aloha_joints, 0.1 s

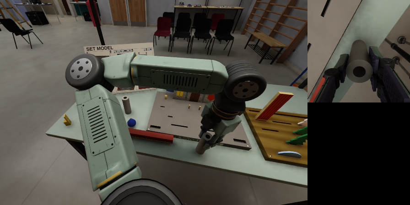R joints -19 111 66 132 59 92 -35, 404 -254 80, 0 -1 -100, -99 -11 0, 32. Torso joints 608. Base. Camera 236 -19 468, 71 -17 -69, -23 -97 0
[-0.330, 1.937, 1.154, 2.311, 1.025, 1.603, -0.613, 0.26, 0.608, 0.000, 0.000, 0.000]

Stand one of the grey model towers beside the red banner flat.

[-0.250, 1.957, 1.178, 2.144, 1.034, 1.660, -0.617, 0.00, 0.609, 0.000, 0.000, 0.000]
